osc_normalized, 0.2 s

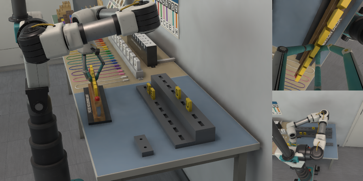R 248 99 134, 5 15 -99, -99 11 -3, 6, tips 0 -16 199, 6 3 198, -5 3 199. Base. Camera 70 -1542 813, 21 89 -42, 97 -25 -6

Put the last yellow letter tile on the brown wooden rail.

[0.000, 0.000, -0.007, 0.000, 0.000, 0.000, 1.00, 0.000, 0.000, 0.000, 0.000, 0.000, 0.000, 0.000, 0.000, 0.000, 0.000, 0.000, 0.000]
